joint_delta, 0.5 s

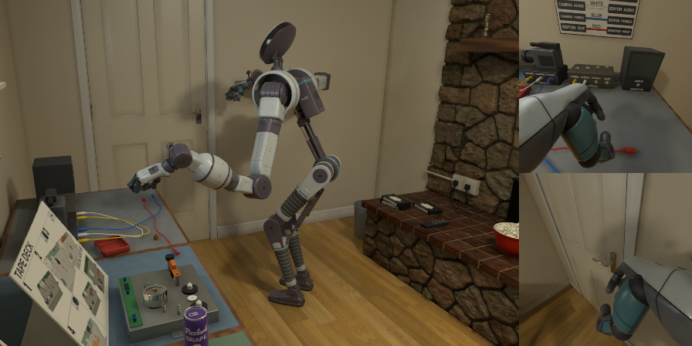R joints 106 96 -73 125 -93 46 -121, 605 -398 1114, 14 56 -82, 96 -26 -1, 14, tips 24 35 133, 26 83 135, 9 55 93. L joints 25 23 63 104 38 -78 22, 464 798 853, 52 -25 -82, -46 -89 -2, 14, tips 24 -34 133, 26 -82 136, 8 -54 93. Torso joints 438. Base. Camera -671 2229 1446, 36 -89 -28, -93 -38 1

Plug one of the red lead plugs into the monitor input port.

L471523494460630464386499t500500500i499500500m500500500 B500500500
